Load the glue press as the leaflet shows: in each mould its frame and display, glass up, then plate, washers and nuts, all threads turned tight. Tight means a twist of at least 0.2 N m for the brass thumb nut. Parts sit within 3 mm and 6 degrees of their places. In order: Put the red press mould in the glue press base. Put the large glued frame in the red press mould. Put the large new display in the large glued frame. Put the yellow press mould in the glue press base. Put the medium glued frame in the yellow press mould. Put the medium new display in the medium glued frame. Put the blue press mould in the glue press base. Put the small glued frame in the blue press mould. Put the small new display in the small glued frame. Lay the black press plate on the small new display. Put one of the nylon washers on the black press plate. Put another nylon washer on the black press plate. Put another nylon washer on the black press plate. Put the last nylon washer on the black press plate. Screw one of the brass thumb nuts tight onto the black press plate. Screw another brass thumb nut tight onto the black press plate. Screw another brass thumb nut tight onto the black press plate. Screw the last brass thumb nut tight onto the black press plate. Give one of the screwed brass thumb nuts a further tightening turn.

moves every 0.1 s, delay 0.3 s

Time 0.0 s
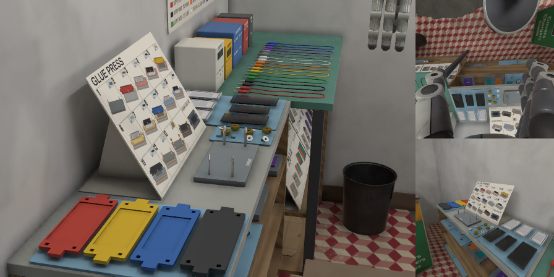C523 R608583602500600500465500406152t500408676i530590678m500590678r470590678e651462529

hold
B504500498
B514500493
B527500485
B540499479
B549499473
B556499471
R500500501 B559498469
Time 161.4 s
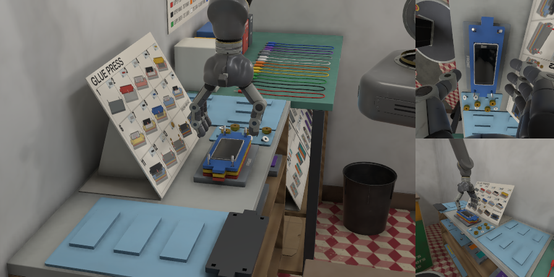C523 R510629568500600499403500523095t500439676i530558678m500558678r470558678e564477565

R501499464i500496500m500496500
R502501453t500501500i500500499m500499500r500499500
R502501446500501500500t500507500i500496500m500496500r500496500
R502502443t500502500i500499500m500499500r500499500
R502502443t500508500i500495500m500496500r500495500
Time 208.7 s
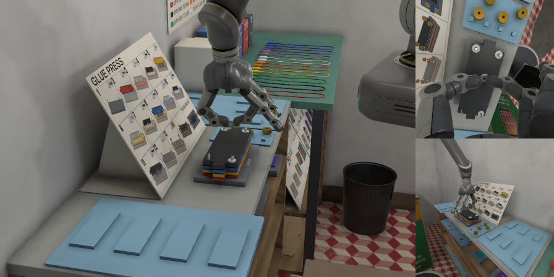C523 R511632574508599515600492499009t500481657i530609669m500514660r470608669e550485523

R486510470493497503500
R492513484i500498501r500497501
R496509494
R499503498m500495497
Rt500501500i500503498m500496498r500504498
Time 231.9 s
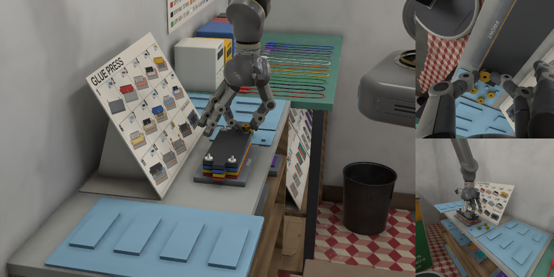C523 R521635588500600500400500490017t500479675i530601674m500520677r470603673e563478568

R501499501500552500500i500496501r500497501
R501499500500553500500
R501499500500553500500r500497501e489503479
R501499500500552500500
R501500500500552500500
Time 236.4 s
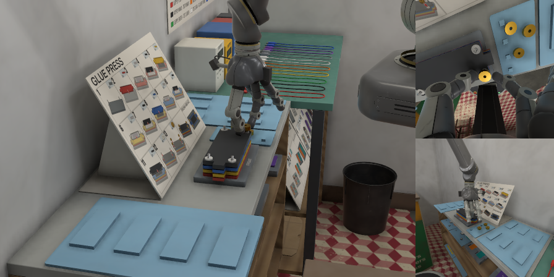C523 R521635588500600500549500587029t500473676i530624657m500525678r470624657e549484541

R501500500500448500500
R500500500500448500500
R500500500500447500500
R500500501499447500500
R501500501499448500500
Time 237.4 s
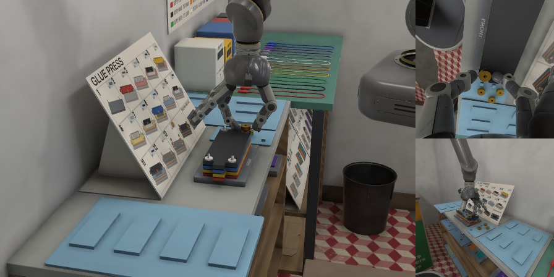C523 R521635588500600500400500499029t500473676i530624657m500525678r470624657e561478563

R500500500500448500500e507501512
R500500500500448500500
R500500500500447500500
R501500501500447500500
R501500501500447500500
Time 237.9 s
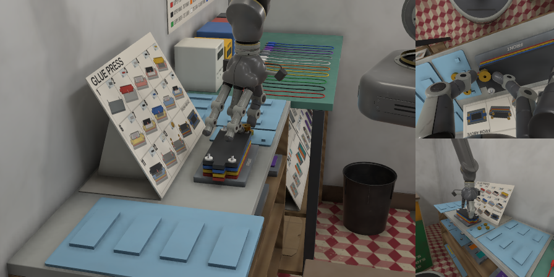C523 R521635588500600500451500413029t500473676i530624657m500525678r470624657e565479572

R500500500500449500500
R499500500500458500500
R500500500500469500500
R500500500500484500500
R500500500500496500500
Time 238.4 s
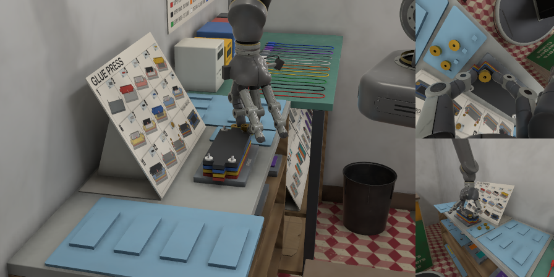C523 R521635588500600500550500414029t500473676i530624657m500525678r470624657e570480581

hold
hold
R500500500500502500500t500505500m500496500
R500500500500503500500
Rt500505500m500496500
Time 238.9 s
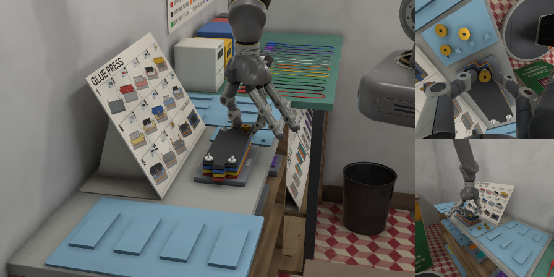C523 R521635588500600500574500432029t500473676i530624657m500525678r470624657e572481584

R500500500500504500500t500505500m500496500
R500500500500515500500t500501500m500499500
R500500500500526500500t500508497i500497503m500488496r500497503
R500500500500539500500t500515494i500493506m500476490r500493506
R500500500500549500500t500521491i500493506m500469485
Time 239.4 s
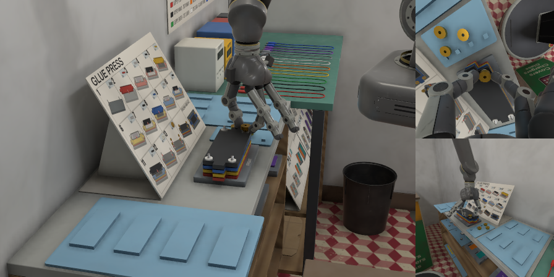C523 R521635588500600500570500429021t500477676i530624657m500522678r470624657e571481583

R500499500500552500500t500520491i500492506m500470486r500492506e490496481
R500499500500553500500t500521491i500492506m500470486r500492506
R500499500500553500500i500492506r500492506
R500499500500553500500i500492505r500492505
R500499500500552500500i500492505r500492505
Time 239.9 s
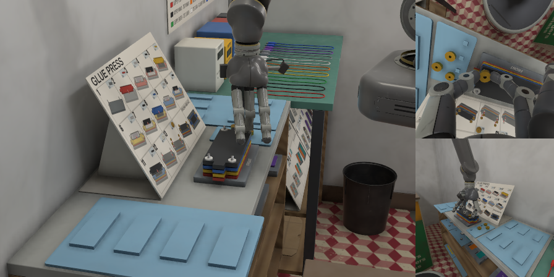C523 R521635588500600500499500400018t500479675i530617663m500520677r470617663e567479576

R500499500500552500500t500520492i500493504r500492505
R500499500500553500500i500492504r500492504
R499499500500553500500
R499499500500552500500i500494503r500496502
R500499500500552499500i500494503r500495502
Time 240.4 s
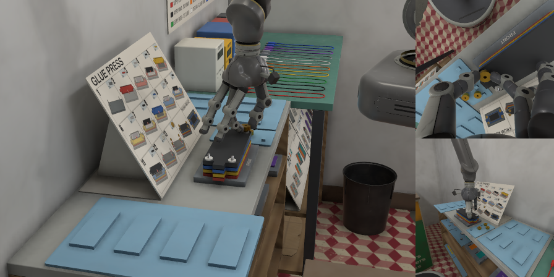C523 R521635588500600499413499451017t500479675i530605671m500520677r470605671e563479568

R500499500500553499500
R500499500500553500500
R500499500500553500500e490503479
R500499501500552500500
R500499500500552500500
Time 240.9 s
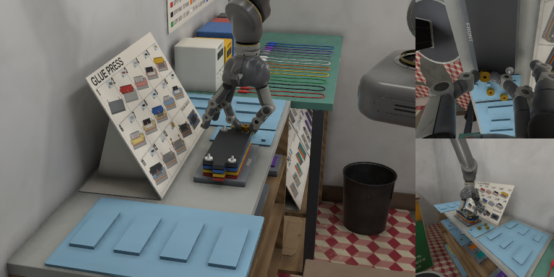C523 R521635588500600499413500550017t500479676i530596676m500520677r470596676e558479558

R501499500500553500500
R501499500500553499500
R501499500500552499500
R501499500500552500500
R501500500500553500500
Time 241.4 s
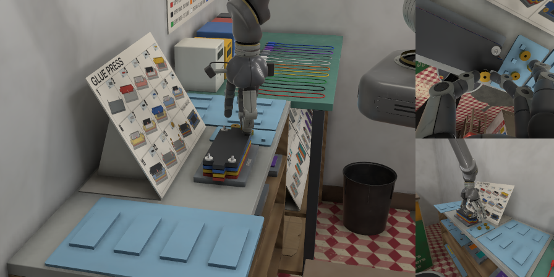C523 R521635588499600500500500600017t500479676i530595677m500520677r470595676e552481548

R501499500500553500500
R501499500500553500500
R501500500500553500500e487516471
R501499499500552499500
R501499499500552499500
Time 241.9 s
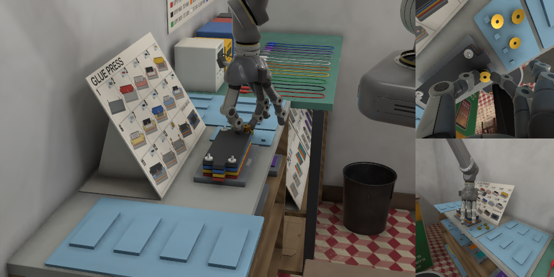C523 R521635588500600500586501551017t500479676i530595677m500520677r470595676e546486535

R501500499500553500500
R501499499500553500500
R500499499500552500500
R500500499500552500500
R500499499500551500500
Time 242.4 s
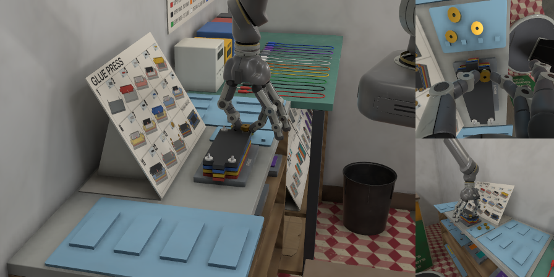C523 R521636588500600500587500451017t500479676i530595677m500520677r470595676e539497520

R500499499500543500500
R500500499500532500500
R500499499499516500500
R500499500499504500500
R500499500500500500500m500471487
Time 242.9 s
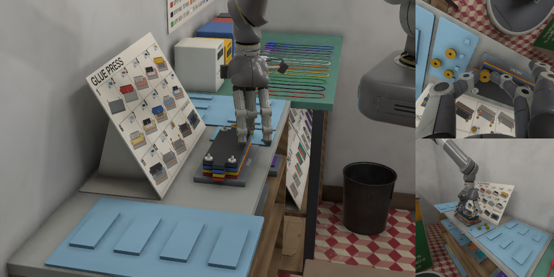C523 R521636588500600500510500400017t500479676i530595677m500520677r470595676e534509508

R500499499
hold
Rt500515494m500478491
Rt500505498m500492497
R500498499500497500500t500499500m500501500
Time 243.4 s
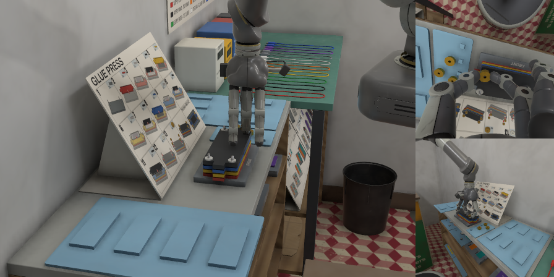C523 R521636588500600500494500400017t500479676i530595677m500520677r470595676e534511507

R500499500500487500500t500498500m500502500
R500500500500474500500t500498500m500503500
R500500500500460500500t500497500m500503500
R500500500500450500500
R500500500500447500500
R500500500500447500500i500507497r500507497
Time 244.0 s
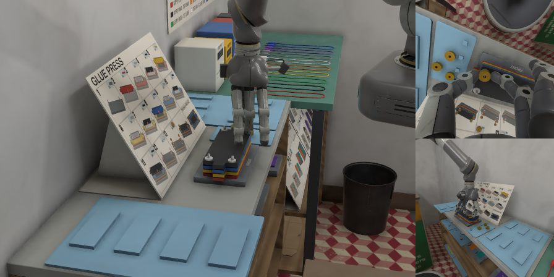C523 R521635588499600500515500401023t500476676i530595677m500522678r470595676e535508509

R500500500500447500500i500517491m500501500r500518490
R500499500500447500500i500518489r500520488
R501499500501447500500i500515490r500518488
R501500500500447501500i500513490r500512491
R500500500500447500500i500511492r500508493
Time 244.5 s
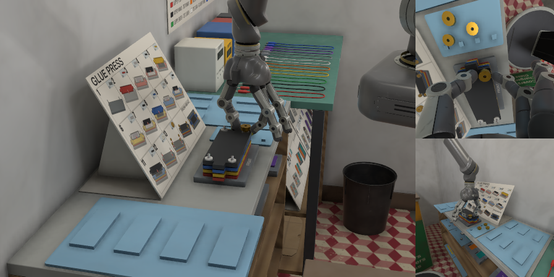C523 R521636588500600499592500460028t500473676i530602673m500524678r470602673e540496521

R500499501500447500500i500508494r500505496
R500499500500447500500r500504497
R500500500500447500500
R500500500500447500500i500501499
R500500500500448500500
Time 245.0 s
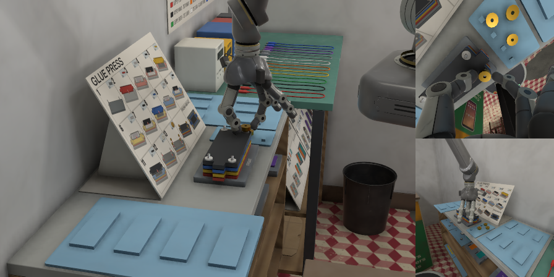C523 R521635588500600500580500560028t500473676i530623658m500525678r470622659e546486535

R501500500500448500500
R501499500500447500500
R501499500499447500500
R500500500499447500500
R500500501500447500500
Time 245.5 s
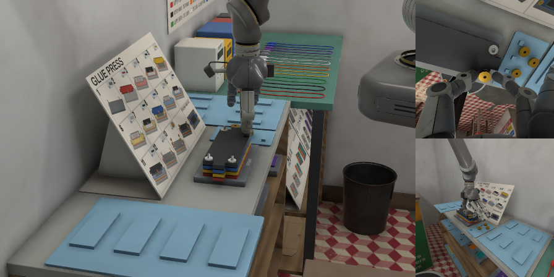C523 R521636588500600500488500599028t500473676i530623659m500525678r470625657e553481548

R500500501500447500500
R500500500500448500500
R500500500500448500500
R500500500500447500500
R500500500500447500500
